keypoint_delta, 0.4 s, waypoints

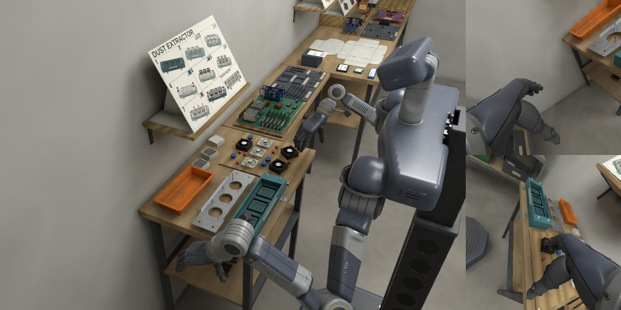R 321 955 1360, 0 100 0, -85 0 -52, 96, tips 15 -12 123, 21 106 124, 4 106 125, -13 107 122, -28 104 102. L -88 910 693, 0 100 0, 88 0 -48, 96, tips 15 12 123, 21 -106 124, 4 -106 125, -13 -107 122, -28 -104 102. Base. Camera 1064, -1 59 80, 100 1 0

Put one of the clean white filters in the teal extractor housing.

R501500499499499501499499501 L501500499499500501499499501 B583504515
